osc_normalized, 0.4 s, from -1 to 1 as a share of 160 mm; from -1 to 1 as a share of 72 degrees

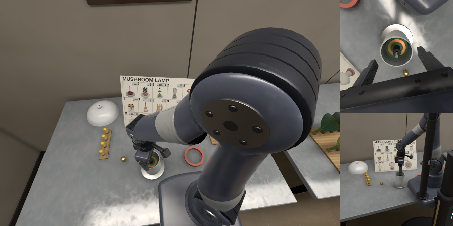R 246 201 153, -1 -1 -100, -94 34 0, 89. Base. Head -7 53. Camera 14 145 750, 60 -7 -80, -12 -99 0

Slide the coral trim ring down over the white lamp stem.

[0.032, -0.255, 0.134, -0.111, 0.088, -0.055, -1.00, 0.000, 0.000, 0.000, 0.000, 0.000]
